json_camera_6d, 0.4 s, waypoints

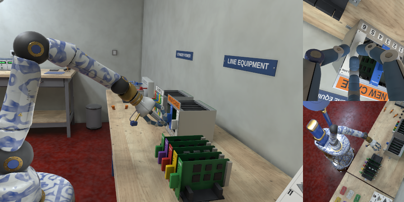R 51 92 939, 71 62 34, -23 -25 94, 14, tips 0 -16 146, 13 7 146, -12 8 146. Base. Camera 432, 5 -97 -25
{"arm": {"position": [0.051, 0.092, 0.939], "rotation": [-0.666, 0.745, 0.034, -0.235, -0.253, 0.939], "gripper": 0.014, "thumb": [0.000, -0.016, 0.146], "index": [0.013, 0.007, 0.146], "middle": [-0.012, 0.008, 0.146]}, "base": [0.000, 0.000, 0.000]}

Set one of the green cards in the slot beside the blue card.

{"arm": {"position": [0.027, 0.083, 0.776], "rotation": [-0.801, 0.598, -0.030, -0.224, -0.252, 0.941], "gripper": 0.018, "thumb": [0.000, -0.017, 0.146], "index": [0.015, 0.008, 0.146], "middle": [-0.014, 0.008, 0.146]}, "base": [-0.001, 0.000, 0.000]}
